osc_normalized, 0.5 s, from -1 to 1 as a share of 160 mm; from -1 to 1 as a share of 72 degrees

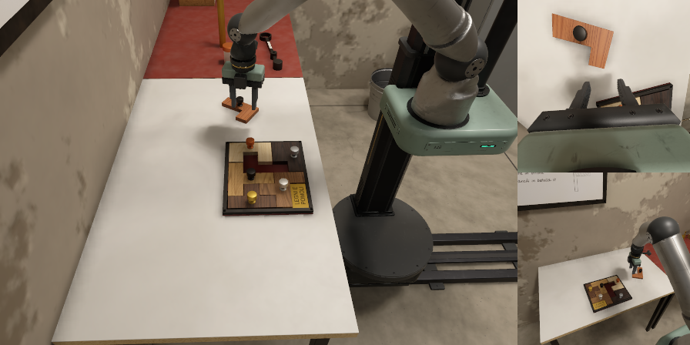R -44 -538 84, 0 0 -100, 24 97 0, 50. Camera 866 -541 719, -70 4 -71, 4 100 1

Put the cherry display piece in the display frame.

[-0.528, -0.067, -0.022, 0.004, 0.006, 0.130, 0.09]
